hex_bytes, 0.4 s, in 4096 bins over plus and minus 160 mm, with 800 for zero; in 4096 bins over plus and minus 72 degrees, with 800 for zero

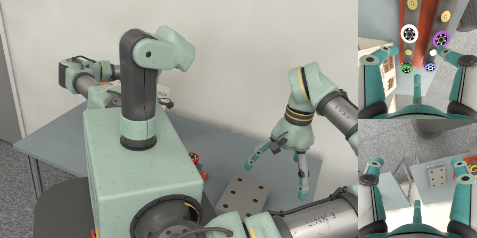R 287 526 649, 0 100 0, -31 0 95, 142, tips 0 -82 147, 71 41 147, -71 41 147. L -76 751 1181, 0 100 0, 21 0 -98, 89, tips 0 52 146, 45 -26 146, -45 -26 146. Base. Camera 971, 3 52 86, 100 -6 0

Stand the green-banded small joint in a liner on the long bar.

done
